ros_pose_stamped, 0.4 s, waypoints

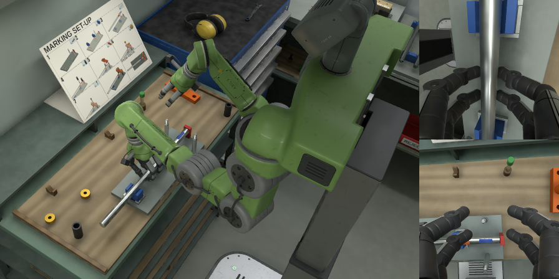R 532 -148 234, 44 2 -90, -2 -100 -3, 49, tips 18 -33 147, 18 32 147, -18 32 146, -18 -32 147. L 474 67 69, -27 0 -96, 96 -1 -27, 17, tips 19 16 146, 18 -17 147, -18 -17 146, -18 16 146. Base. Camera -72 826 1315, 27 -61 -75, -86 -50 10
right_pose: {position: {x: 0.5325, y: -0.1478, z: 0.2338}, orientation: {x: -0.974, y: 0.015, z: -0.226, w: 0.014}}
right_gripper: {position: 0.0493}
right_thumb: {thumb_x: 0.0184, thumb_y: -0.0330, thumb_z: 0.1467}
right_index: {index_x: 0.0184, index_y: 0.0322, index_z: 0.1466}
right_middle: {middle_x: -0.0184, middle_y: 0.0322, middle_z: 0.1463}
right_ring: {ring_x: -0.0184, ring_y: -0.0325, ring_z: 0.1467}
left_pose: {position: {x: 0.4739, y: 0.0666, z: 0.0688}, orientation: {x: -0.703, y: -0.698, z: 0.099, w: 0.095}}
left_gripper: {position: 0.0169}
left_thumb: {thumb_x: 0.0185, thumb_y: 0.0160, thumb_z: 0.1460}
left_index: {index_x: 0.0184, index_y: -0.0170, index_z: 0.1465}
left_middle: {middle_x: -0.0184, middle_y: -0.0168, middle_z: 0.1465}
left_ring: {ring_x: -0.0184, ring_y: 0.0161, ring_z: 0.1462}
base: {forward: 0.0000, left: 0.0000, turn_left: 0.000}

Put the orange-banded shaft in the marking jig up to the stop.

right_pose: {position: {x: 0.4879, y: -0.2384, z: 0.1942}, orientation: {x: -0.943, y: 0.286, z: -0.165, w: -0.037}}
right_gripper: {position: 0.0503}
right_thumb: {thumb_x: 0.0184, thumb_y: -0.0335, thumb_z: 0.1467}
right_index: {index_x: 0.0184, index_y: 0.0329, index_z: 0.1466}
right_middle: {middle_x: -0.0184, middle_y: 0.0329, middle_z: 0.1464}
right_ring: {ring_x: -0.0184, ring_y: -0.0331, ring_z: 0.1467}
left_pose: {position: {x: 0.4734, y: 0.0650, z: 0.0684}, orientation: {x: -0.703, y: -0.698, z: 0.100, w: 0.097}}
left_gripper: {position: 0.0304}
left_thumb: {thumb_x: 0.0185, thumb_y: 0.0257, thumb_z: 0.1459}
left_index: {index_x: 0.0184, index_y: -0.0269, index_z: 0.1465}
left_middle: {middle_x: -0.0184, middle_y: -0.0268, middle_z: 0.1465}
left_ring: {ring_x: -0.0184, ring_y: 0.0266, ring_z: 0.1461}
base: {forward: -0.0001, left: 0.0000, turn_left: 0.000}
